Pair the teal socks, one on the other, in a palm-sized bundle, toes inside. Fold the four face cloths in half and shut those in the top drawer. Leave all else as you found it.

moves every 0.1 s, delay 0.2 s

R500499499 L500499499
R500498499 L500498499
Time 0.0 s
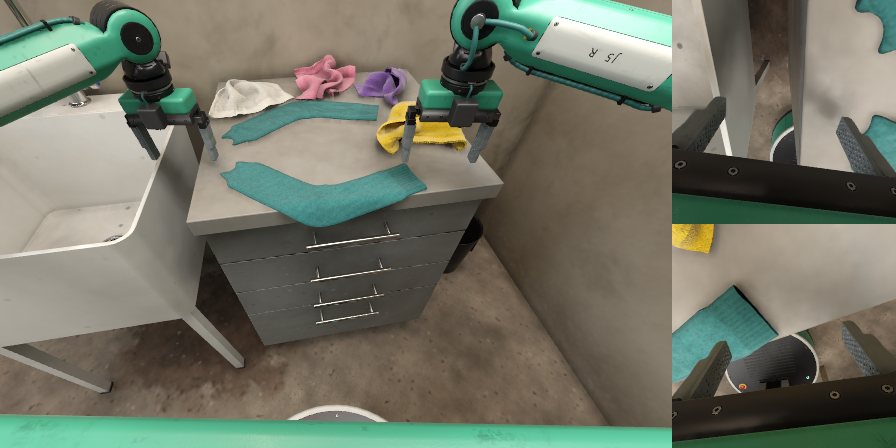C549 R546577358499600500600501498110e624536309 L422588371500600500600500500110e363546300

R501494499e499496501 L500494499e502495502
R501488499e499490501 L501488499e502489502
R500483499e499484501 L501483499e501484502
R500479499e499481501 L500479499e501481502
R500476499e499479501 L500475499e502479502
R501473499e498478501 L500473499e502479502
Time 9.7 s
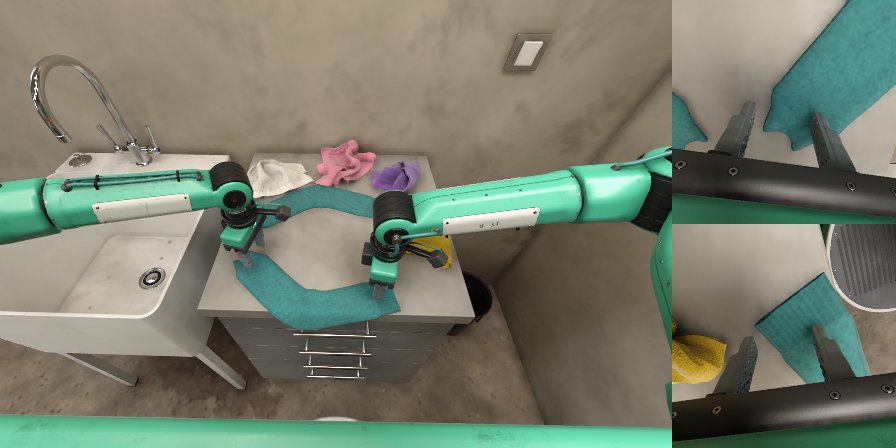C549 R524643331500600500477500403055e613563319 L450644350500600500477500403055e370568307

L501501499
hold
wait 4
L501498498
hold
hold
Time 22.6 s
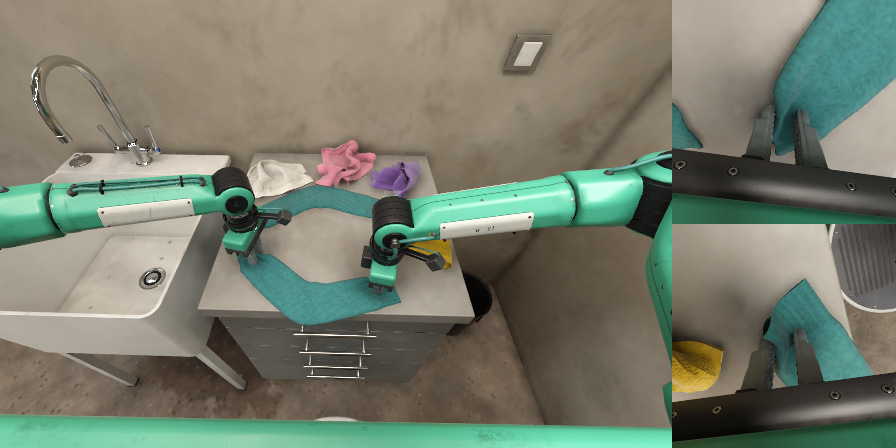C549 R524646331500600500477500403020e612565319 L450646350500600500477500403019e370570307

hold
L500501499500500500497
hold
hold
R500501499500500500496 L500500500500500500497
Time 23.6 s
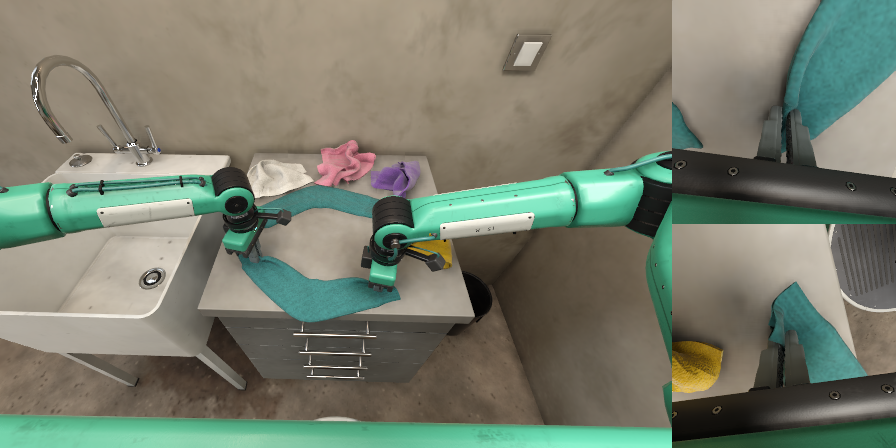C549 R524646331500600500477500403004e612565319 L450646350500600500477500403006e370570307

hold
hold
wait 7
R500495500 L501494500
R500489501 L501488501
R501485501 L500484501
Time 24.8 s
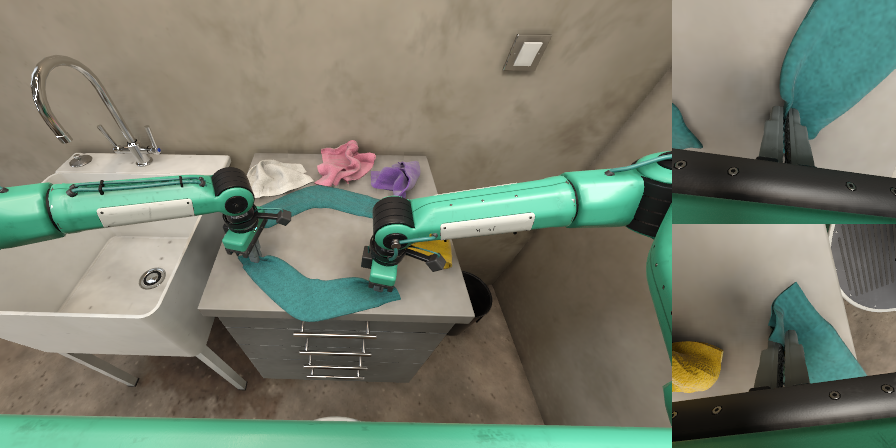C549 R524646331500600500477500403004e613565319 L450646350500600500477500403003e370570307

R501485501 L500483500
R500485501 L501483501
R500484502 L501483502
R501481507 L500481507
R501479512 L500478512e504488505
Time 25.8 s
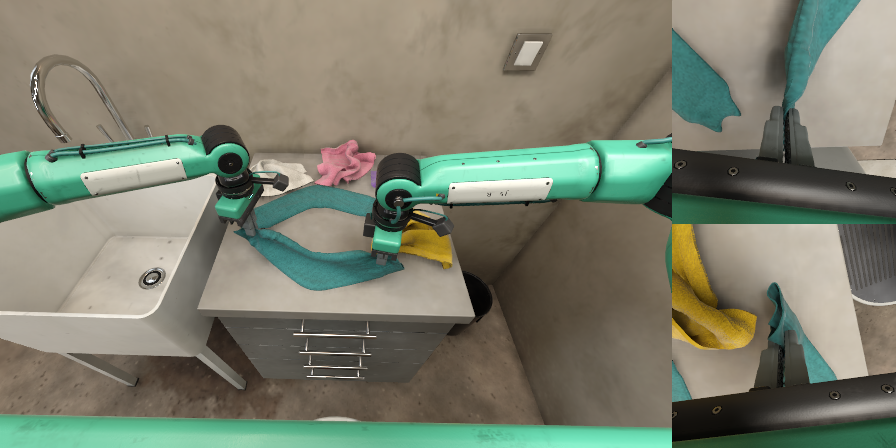C549 R524629338499600500477500403004e614555319 L450628356500600500478500403003e371561309

R500478516 L501478515
R500484522501497500500 L500483515501498500500
R500491529501495500500 L499491515501495501500
R500494533500494500500 L498495515500494500500e507495505
R499495534500493500500 L498495515500494500500
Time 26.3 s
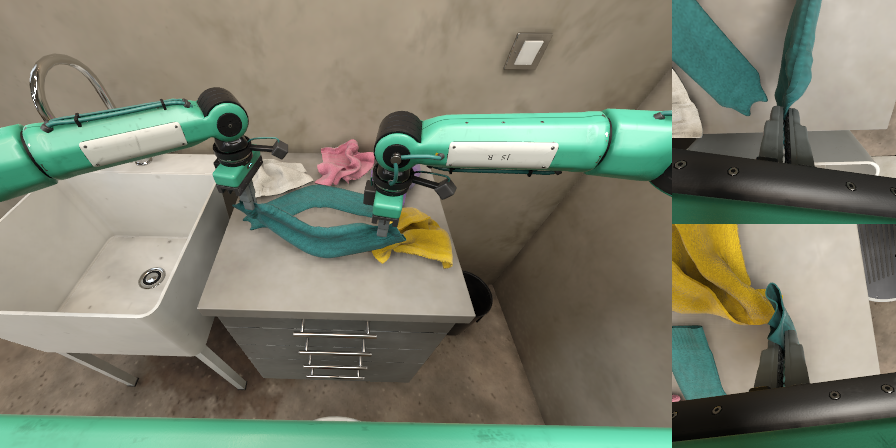C549 R524616348500600500479500402004e611548320 L450615366500600500479500402003e374557312

R499495533501493500500 L498494515500493500500
R499495533501494500500 L499494515501493500500
R499494533501494500500 L499493516501493500500
R500494533500493500500 L498494516500494500500
R500494533500493500500 L498494515500494500500
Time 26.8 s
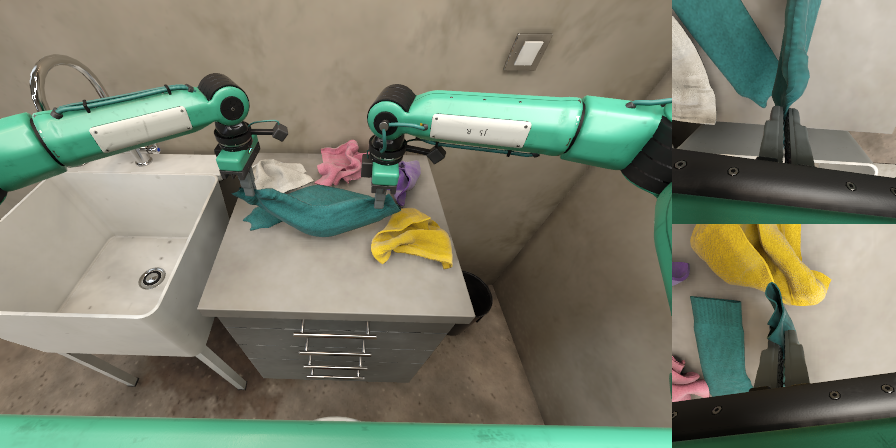C549 R524613367500600500491500400004e605549323 L449613374500600500491500400003e378555314

R499494533501494500500 L498494514500493500500
R499494533501494500500 L499494515501493500500
R499494533501493500500 L499494515501494501500
R500494533501493500500 L498494515500494501500
R500494530501494500500 L498494514500494500500
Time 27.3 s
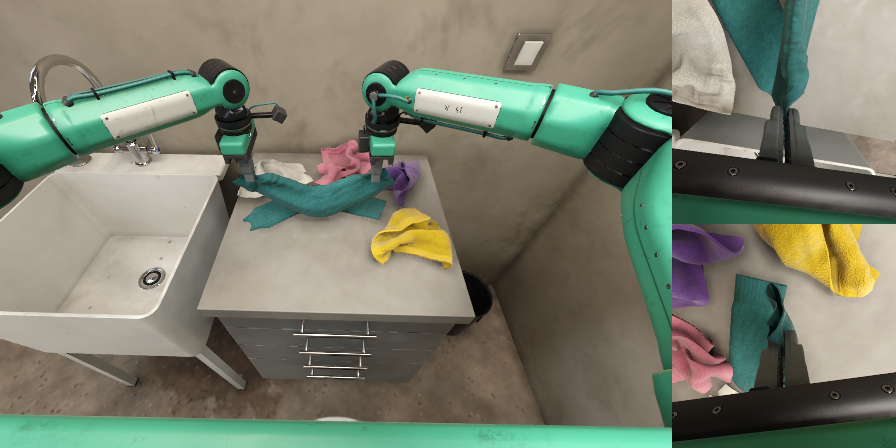C549 R523611383500600500502500400004e595549327 L448611382500600500502500400003e382554317

R500496518 L500496508500496500500
R500498505
hold
R501498498500499500500
hold
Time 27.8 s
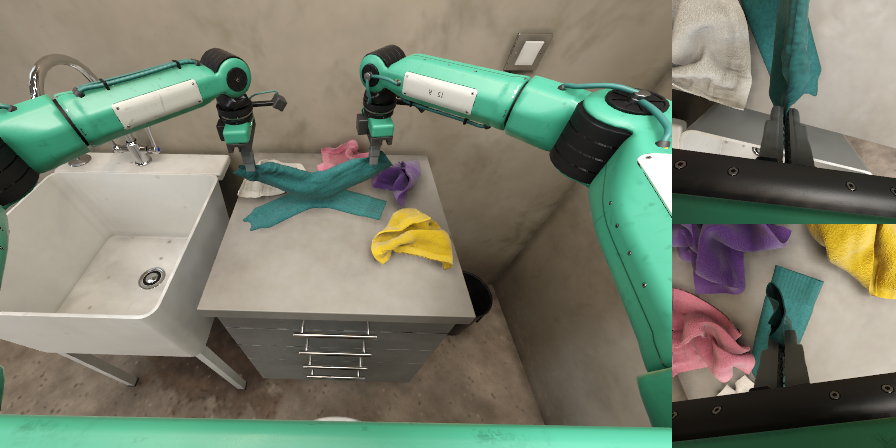C549 R523609397500600500511500401004e587550329 L447609389500600500511500401003e386554319

hold
hold
hold
hold
hold
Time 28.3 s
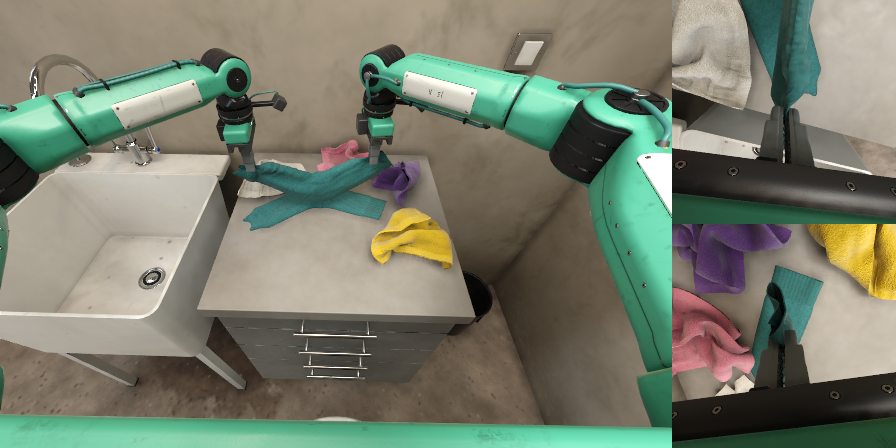C549 R523609397500600500512500401004e587550329 L447609389500600500511500401003e386554319

L500499499
hold
hold
hold
hold
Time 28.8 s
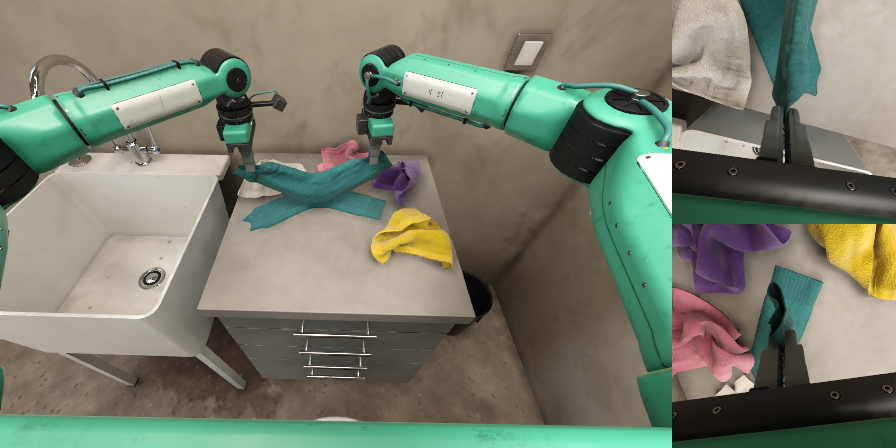C549 R523609397500600500511500401004e587550329 L447609389500600500511500401003e386554319

hold
hold
hold
hold
hold
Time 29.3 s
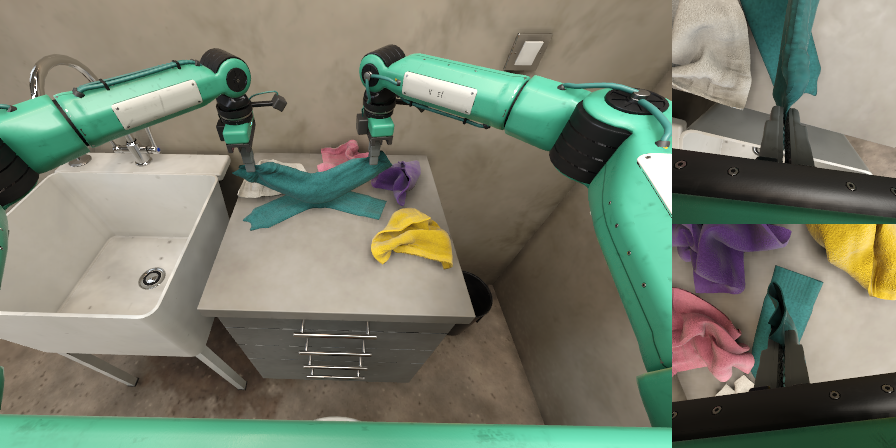C549 R523609397500600500511500401004e587550329 L447609389500600500511500401003e385554319

R500501506508500501500 L500501506507499500500
R499503513515500502500 L499503513515499501500e496499498
R498503516517500502500e510499497 L498503516518500502500e495499495
R498503516517500502500 L499502516518500502500e495500497
R498503516518499502500 L499503516518500502500
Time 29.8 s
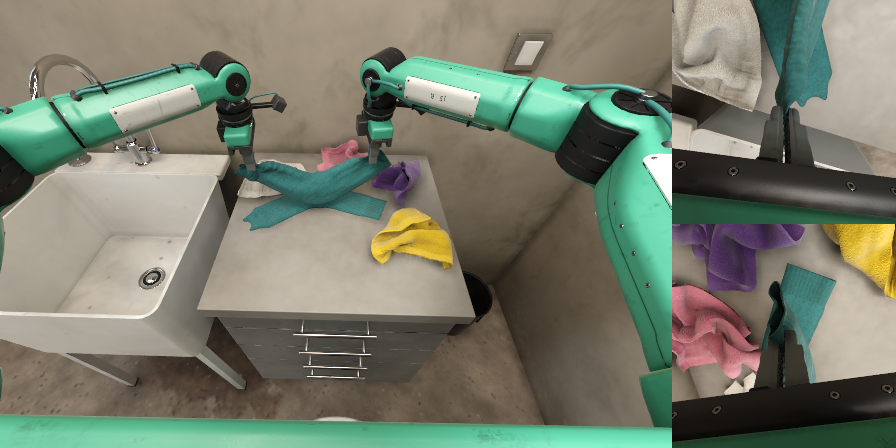C549 R523609400499600507511507401004e589550328 L447609391499600507512507401003e384554318

R499504516518499502500 L498504516518500502500
R499503516518500503500 L499504516518500502500
R498504514516500503500 L499504515516500501500
R499507507510500502500 L500507508510500501500
R500511499 L500510500
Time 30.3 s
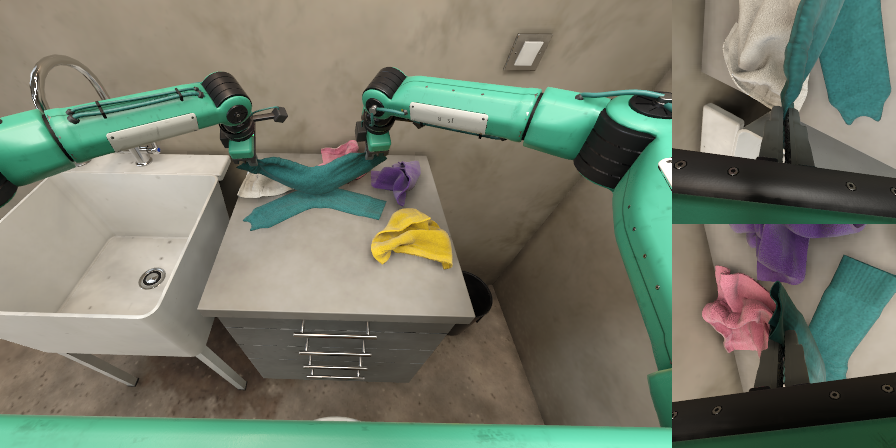C549 R522612409496592539511539408004e594550327 L446612400495592539510539408003e380555315

R501513496501500500500 L501512496501500500500
R501512495 L501513495
R501512495 L501512495
R501511496 L501511496
R501507497 L501507497
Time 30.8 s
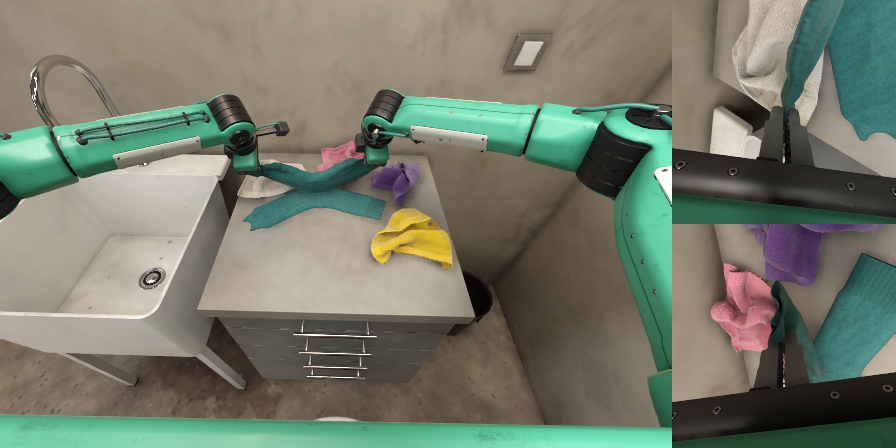C549 R521618411494587550510550414004e596554326 L446618403494587550510550414003e379559314

hold
hold
hold
L500498499
hold
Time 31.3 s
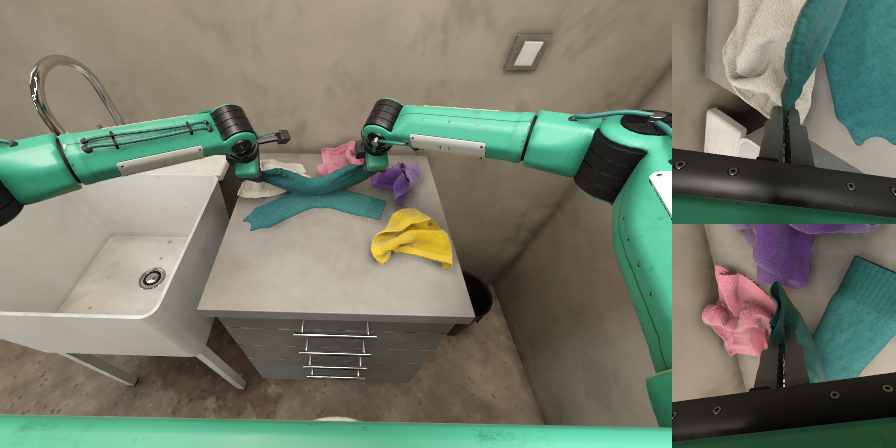C549 R522621410494587550510550414004e596555326 L446622402494587549510550414003e379560314

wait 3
R501504494 L501504494
R501509489 L502508489
R502511486 L502510486
R502510486 L502510486
R502510487 L501511487e499504499
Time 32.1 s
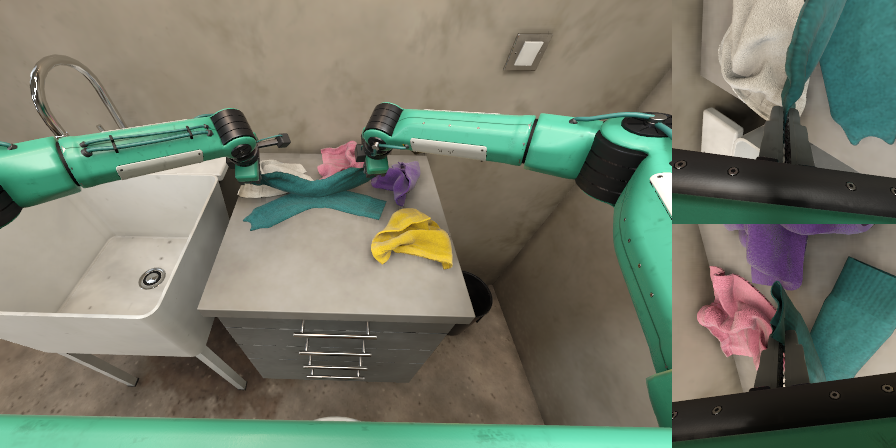C549 R522623409494587550510550414004e598556326 L446623400494587549510550414003e378561314

R502510487 L501511487e499503499
R502511487 L501511487
R502511487 L502511488
R502511488 L502510489
R501510489 L501510488
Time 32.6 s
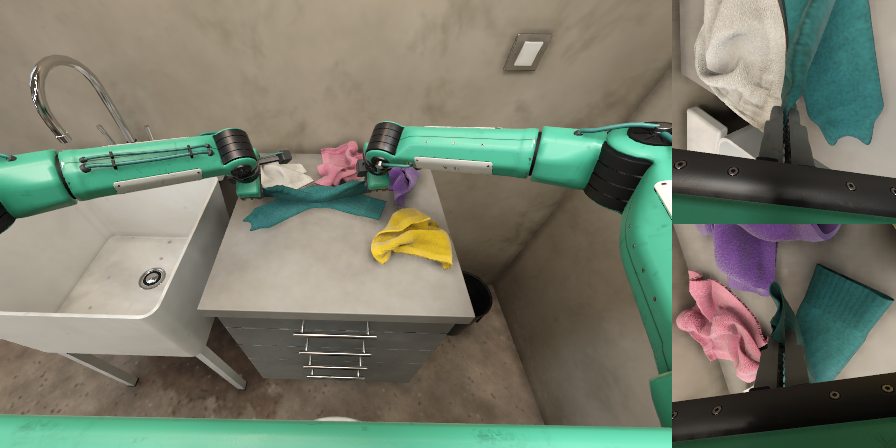C549 R523630402494587550510550414004e601559325 L447630393494587550510550414003e376563312

R501510488 L501511488
R501510488 L501511488
R502511489 L502510489
R502512490e501505499 L502511490
R502512490e500503500 L501512490
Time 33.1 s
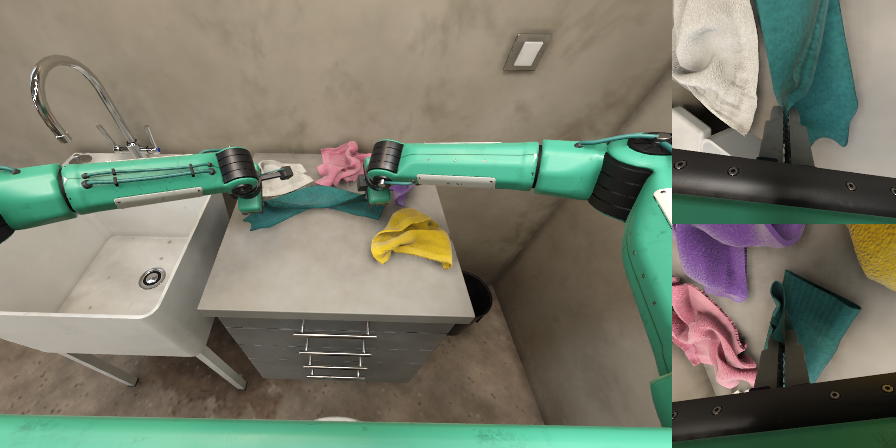C549 R523636396494587550510550414004e603562324 L447636387494587550510550414003e375567311

R502511490e501506499 L501511491
R501506493 L501506493
L501500497
hold
hold
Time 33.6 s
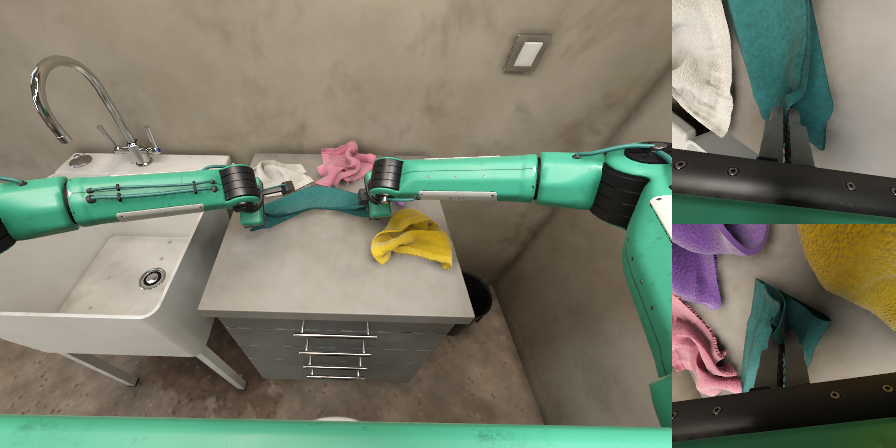C549 R524642392494587550510550414004e605565323 L448642383494587550510550414003e374570310

R500498499500500500510 L500498499500500500510
R500497497500500500513 L500497497500500500513
L501497496
R501498497500500500508 L501497497501500500509
R501498496 L501498497
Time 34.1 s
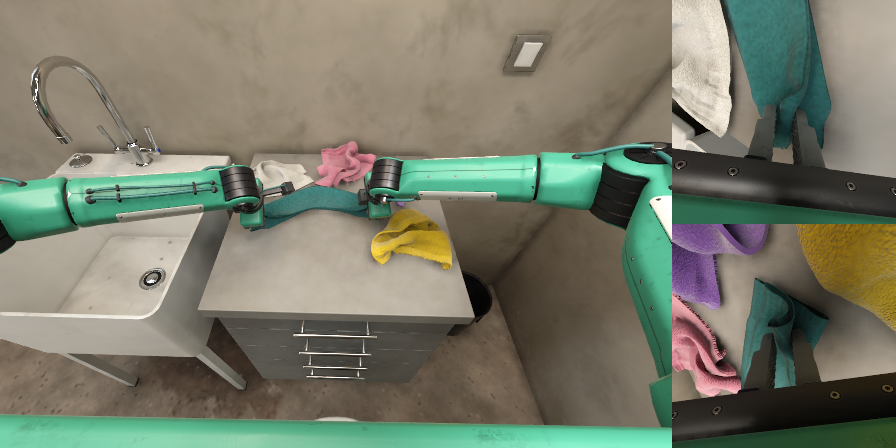C549 R524642391494587550510550414017e604564323 L448642383494587549510550414016e374570310

R501497495500500500504 L501498496500500500503
R501496492 L501497492
R502496488500500500503 L501496488500500500503
R502496486 L502496485
R502496485500500500503 L502496485500500500504
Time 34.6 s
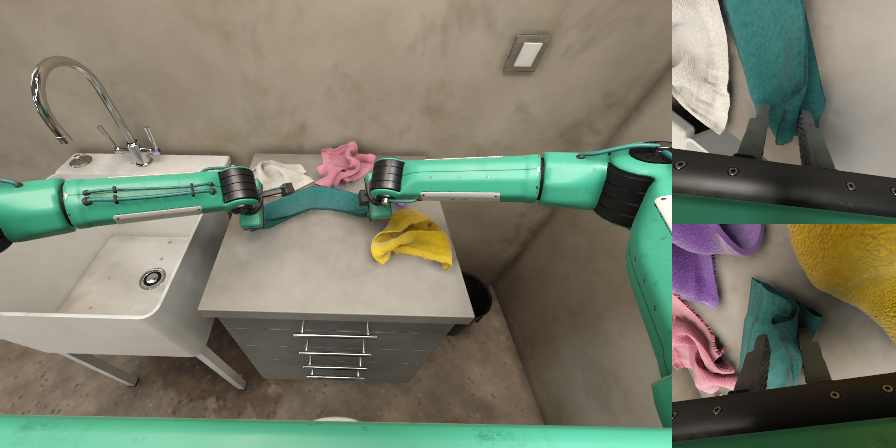C549 R524641389495587550510550414029e606564322 L448641381495587550510550414028e373569309

R502497485 L501496486
R504495487499500500509 L500495487499500500508
R514486490493500499500 L494489488493500500500
R525476494487500498509 L486482490486500499509
R530470496483500498500 L482478491483500498500e491481494
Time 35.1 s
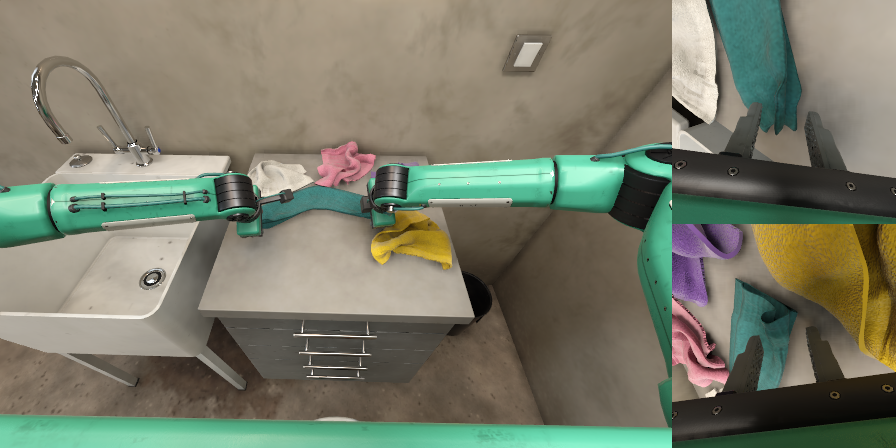C549 R525639382495587549510549414044e609563321 L449640374495587549510550414043e370569307

R531470496482500498509 L482479491482500498509e494483496
R531470495482500498500 L482479491482500498500e496486497
R530471495483500498509 L482479491483500498509
R530470496483500498500 L482478491483499498500
R528472496484500498500 L483480491484499499500
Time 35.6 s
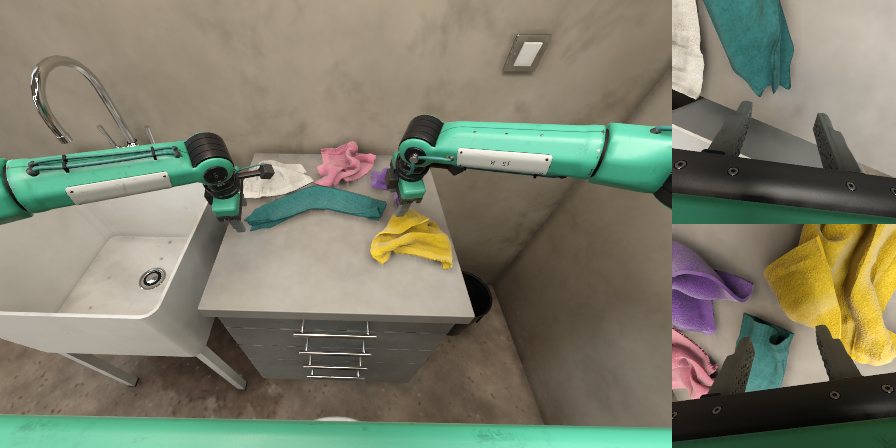C549 R540625380498598522511522403062e617552317 L440629369498598522511522403061e366560304

R517483496490500498500 L490487494490500499500
R506494498
R501499499
R500499499500500500500
L500499499
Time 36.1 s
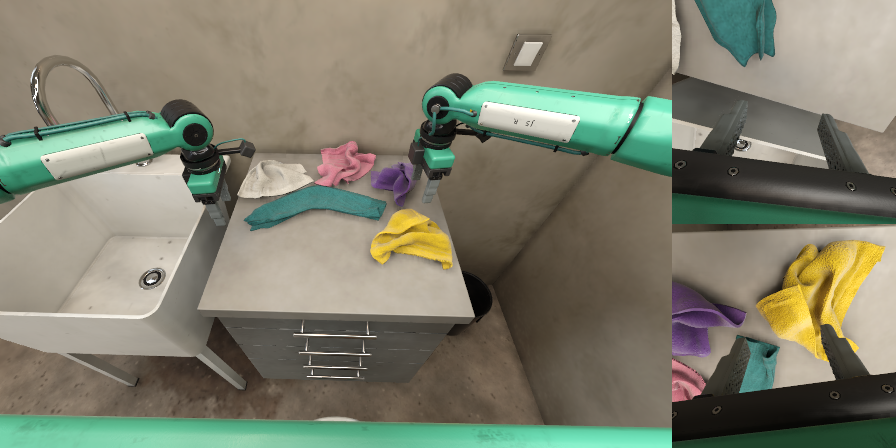C549 R551614378500600500512500401071e618548315 L433621366501600500512500401070e365557302

L500500500500501500500
L503503503500508500500
L506507506501514500497
L508508507501517500500
L508508507501518500500
L507508508501518500500
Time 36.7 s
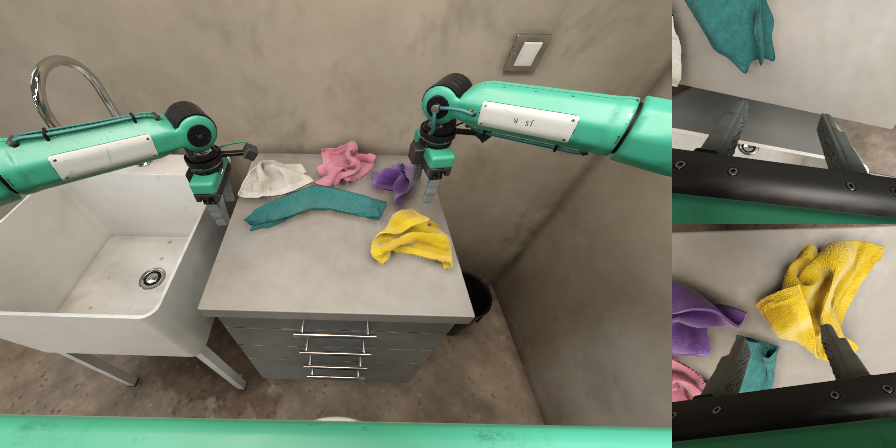C549 R551614378500600500512500401071e618548315 L434623367500600500501500400067e366558304

L507508508501518499497e510503509
L508508507501518499500e511502510
L507508507501518500500
L507509508501518500500
L508507509501517499497
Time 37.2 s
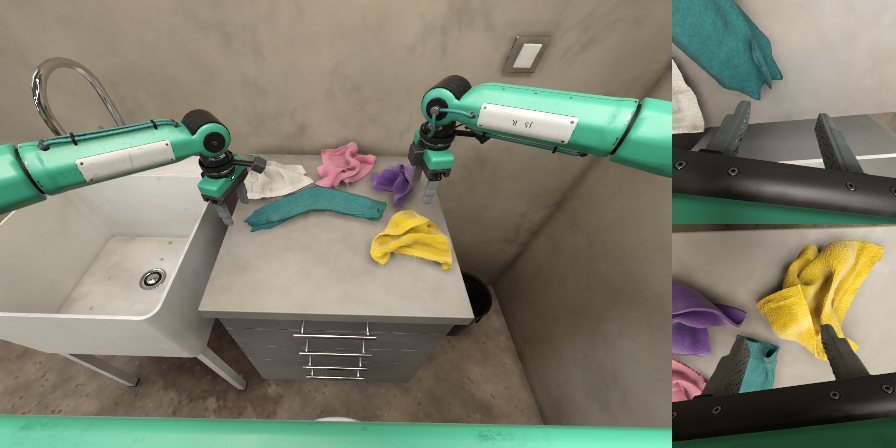C549 R551615378500600500512500401071e618548315 L438629372501600501467502405064e370560308

L507508507501517499500
L507508507501518500500
L507509507501518500500
L507508508501518499497
L508508508501518499500e511504508
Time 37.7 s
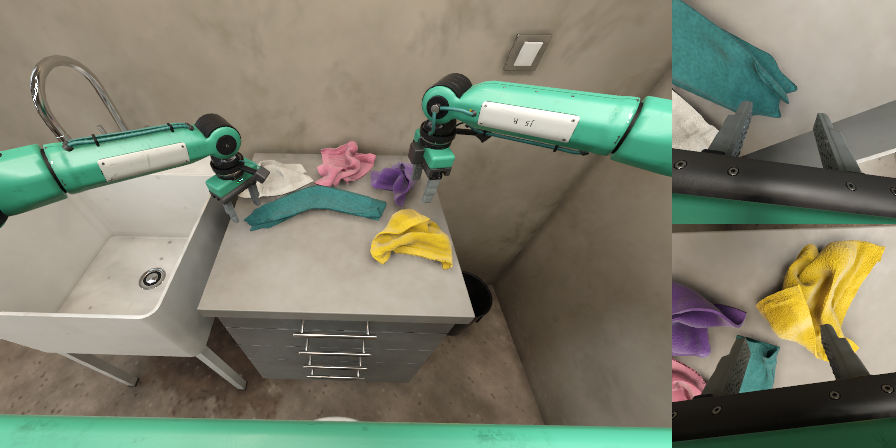C549 R551614378500600500512500401071e618548315 L442633377502600502438503422061e375563311

L507507507501516500500e511502508
Re497499502 L504504504501510500500
hold
hold
hold
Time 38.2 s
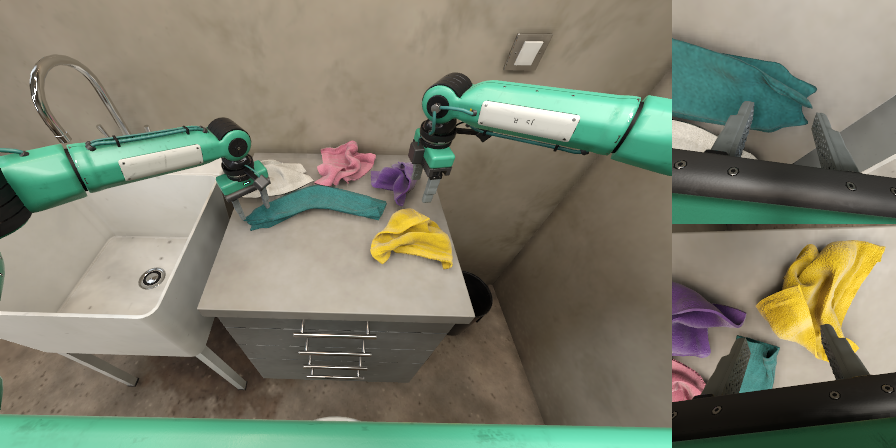C549 R551614378500600500512500401071e618547315 L445637381503600502419504442058e379564314

hold
hold
L500505498
L499511498
L499514498
L499513499
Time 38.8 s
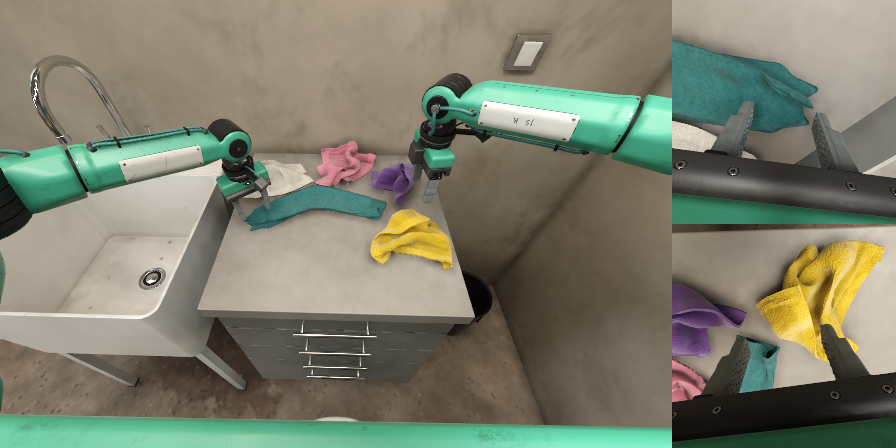C549 R551614378500600500512500401071e618547315 L445639381504600502418504443058e379565314

L500509499
L500506499
L500504499
L500504499
hold
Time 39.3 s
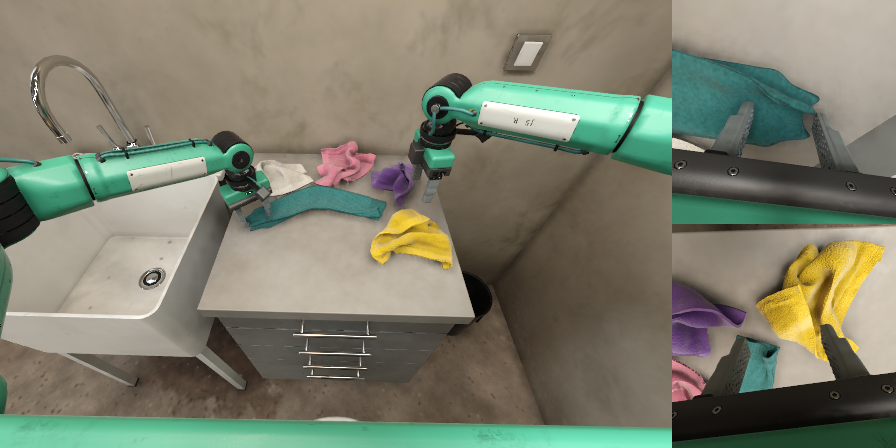C549 R551614378500600500512500401071e618547315 L445645380504600502418504443058e379568314

hold
hold
L500500499500500500493
L501500500500500500490
L502500500500500500490
L502501500500500500490
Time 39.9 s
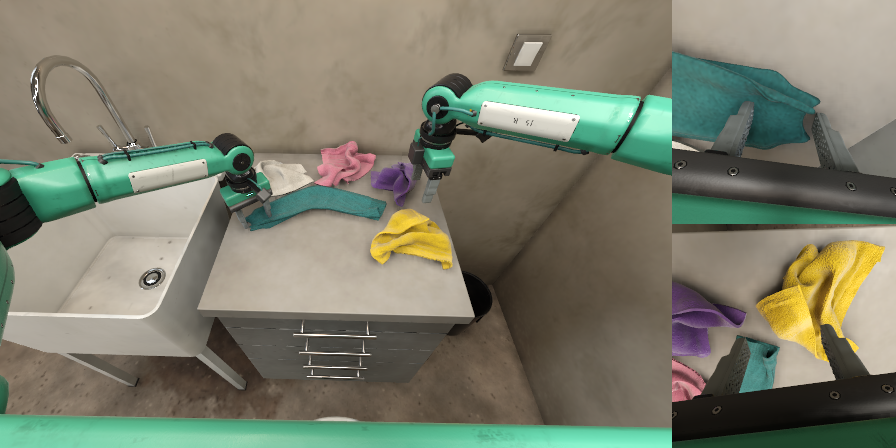C549 R551614378500600500512500401071e618547315 L445646381504600502418504443055e379569314

L502501500
L502501500500500500494
L502501500
L502501500500500500494
L502501500
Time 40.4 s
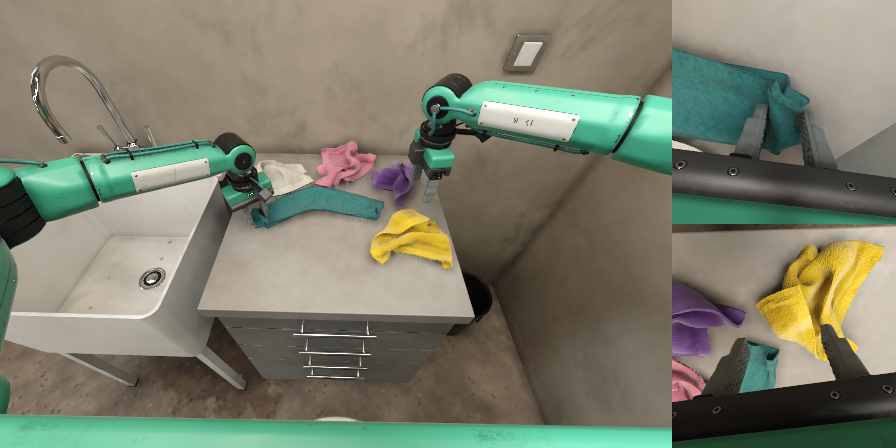C549 R551614378500600500512500401071e618547315 L446646381504600502418504443032e380569315

L502501500500500500493
L502501500
L502501500500500501494
L502501500
L502501500500500500495
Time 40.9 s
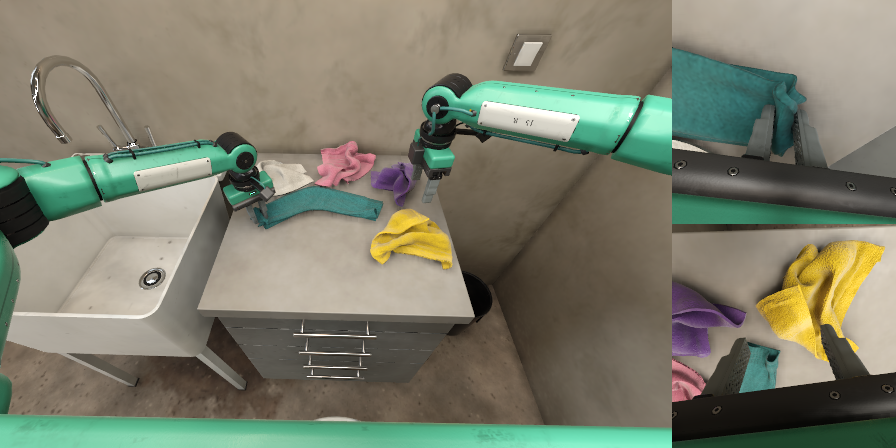C549 R551614378500600500512500401071e618547315 L447646382504600503418505443019e381569316

hold
L501502500
L502502500
L502502500
hold
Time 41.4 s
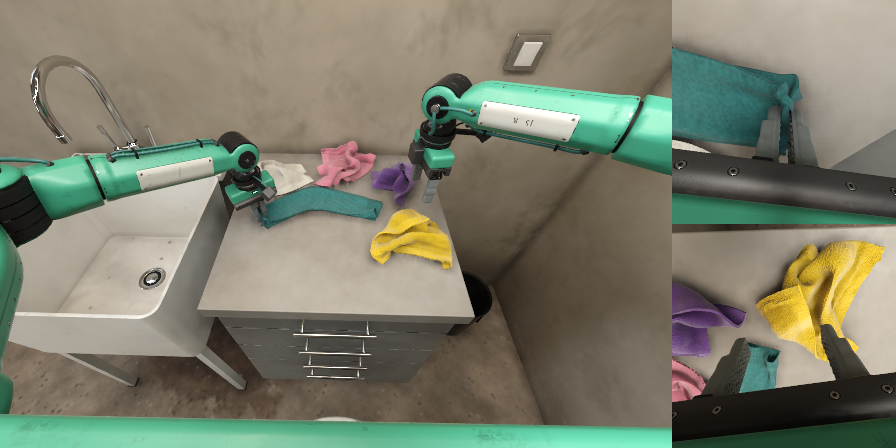C549 R551614378500600500512500401071e618547315 L447646383504600503418505443008e382569316

hold
hold
L502497500498500502500
L504492502497500504500
L506488503497500505495
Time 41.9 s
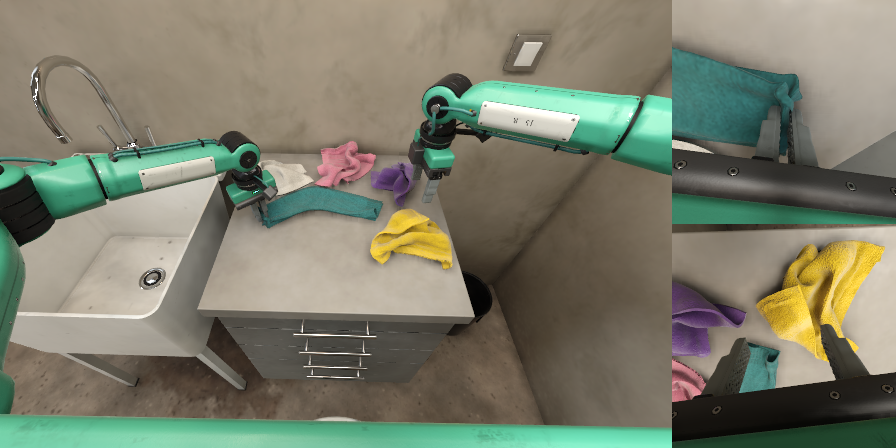C549 R551614378500600500512500401071e618547315 L448646383503600502418504443008e382569317

L506487502497500505500
L505487501497500505500
L505487502497500505500
L507488504496500506500
L509490505496500507500
